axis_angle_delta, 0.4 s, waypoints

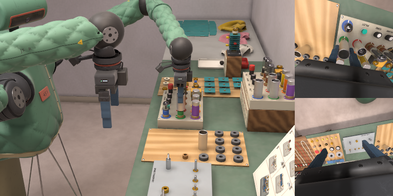R 508 -539 347, 0 0 -100, 0 100 0, 110. L 685 28 120, 0 0 -100, 5 100 0, 32. Base. Camera 676 -1408 793, -8 90 -42, 100 7 -3

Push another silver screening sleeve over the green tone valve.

right position: 0.0 0.0 0.0; rotation: -0.67 -0.74 -0.04 0.1
left position: 0.0 0.0 -0.9; rotation: 0.45 -0.04 0.89 0.3; gripper: 2.2
base: 0.0 0.0 0.0
